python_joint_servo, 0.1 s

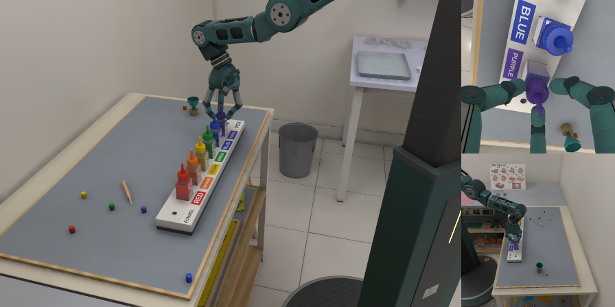R joints -33 47 30 -2 -110 -4, 480 257 118, 9 7 -99, 79 60 12, 34, tips 0 -26 152, 22 13 153, -22 13 153. Torso joints 824. Base. Camera -580 732 706, 76 -36 -54, -43 -90 -1
arm.servo_j([-0.577, 0.812, 0.528, -0.038, -1.920, -0.072])
arm.gripper.move(0.034)
arm.move_thumb(0.000, -0.026, 0.152)
arm.move_index(0.022, 0.013, 0.153)
arm.move_middle(-0.022, 0.013, 0.153)
torso.move(0.824)
base.move(0.000, 0.000, 0.000)

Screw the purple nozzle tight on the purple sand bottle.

arm.servo_j([-0.618, 0.754, 0.649, -0.302, -1.901, -0.569])
arm.gripper.move(0.035)
arm.move_thumb(0.000, -0.025, 0.153)
arm.move_index(0.023, 0.013, 0.153)
